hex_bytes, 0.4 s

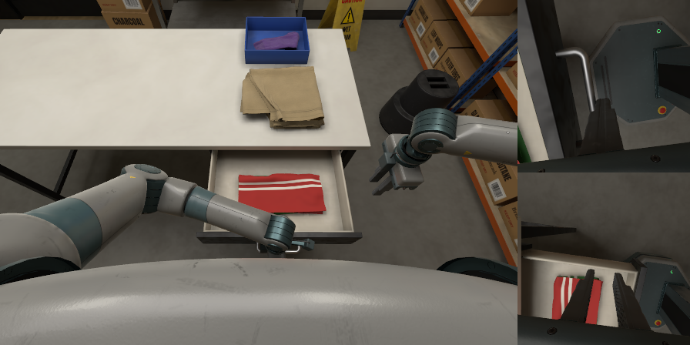R 339 646 287, 0 100 0, 0 0 -100, 30. L 47 850 118, 0 100 -8, 0 -8 -100, 0. Base. Head 0 63. Camera 1559, 0 89 45, 100 0 0

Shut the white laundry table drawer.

7F48007FF800800800C318085A47DD87B7FE801FFF7FC802800800800
